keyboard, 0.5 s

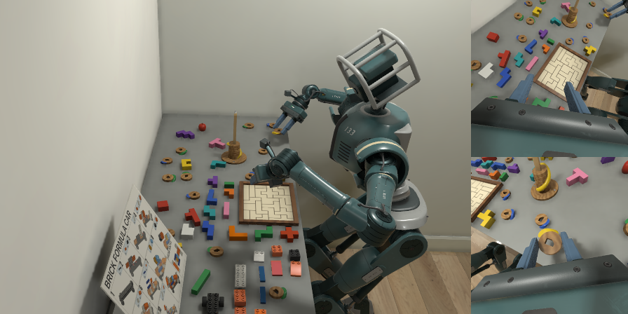R 222 1061 2078, -62 67 -42, -57 0 82, 44. L 118 930 1468, -24 71 66, 94 0 34, 62. Base. Camera 1135, 2 50 87, 100 -3 0

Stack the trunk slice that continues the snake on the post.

R> x7 B -1 53 8.1
